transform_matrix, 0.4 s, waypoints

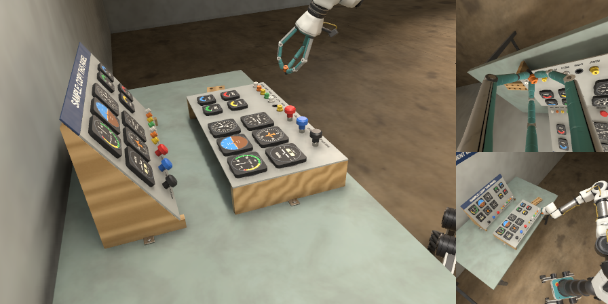R 205 -773 966, 4 -46 -89, 100 -4 7, 14, tips 0 -13 199, 12 6 199, -13 6 199. Base. Camera 1306 -251 1392, -69 -50 -53, -55 83 -8
matrix: 0.069 0.997 0.038 0.205 0.889 -0.044 -0.455 -0.773 -0.452 0.066 -0.889 0.966; gripper: 0.014; thumb: 0.000 -0.013 0.199; index: 0.012 0.006 0.199; middle: -0.013 0.006 0.199
base: 0.000 0.000 0.000

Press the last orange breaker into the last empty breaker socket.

matrix: 0.464 0.857 0.223 0.310 0.859 -0.375 -0.348 -0.747 -0.215 0.353 -0.910 0.948; gripper: 0.000; thumb: 0.000 -0.001 0.195; index: -0.011 -0.004 0.189; middle: 0.009 -0.004 0.190
